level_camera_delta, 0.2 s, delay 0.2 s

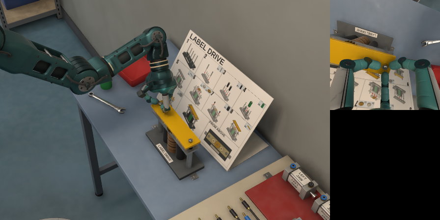R -7 1114 1048, 1 100 0, -31 0 95, 22, tips 0 -19 136, 17 10 136, -17 10 136. Base. Camera 1263, 0 74 68, 100 -1 0

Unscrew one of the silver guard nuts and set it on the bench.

R498502499500499500496t500503500i497498501m503499501 B500500500
